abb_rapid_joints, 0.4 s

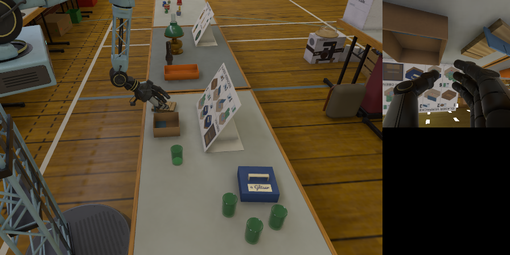R joints -29 77 6 115 40 -60 -84, 622 219 114, 72 -14 -68, 22 98 3, 31, tips 0 -29 176, 30 26 179, 0 26 178, -30 26 178. Torso joints 813. Base. Camera 208 -919 893, 35 70 -62, 89 -46 -1
MoveAbsJ [-28.6,77.4,6.3,114.6,39.5,-60.3,-84.1], vmax, fine, tool0;
g_MoveTo 31.4;
Set_thumb [0.0,-28.5,176.2];
Set_index [30.3,25.8,178.7];
Set_middle [0.0,26.2,178.1];
Set_ring [-30.3,26.3,178.4];
Set_torso [813.2];
Set_base [0.0,0.0,0.0];

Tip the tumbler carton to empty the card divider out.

MoveAbsJ [-32.0,81.2,7.4,109.8,53.8,-67.0,-84.5], vmax, fine, tool0;
g_MoveTo 30.9;
Set_thumb [0.0,-28.6,176.1];
Set_index [30.3,25.8,178.6];
Set_middle [0.0,26.2,178.0];
Set_ring [-30.3,26.3,178.3];
Set_torso [811.5];
Set_base [0.2,0.0,0.0];
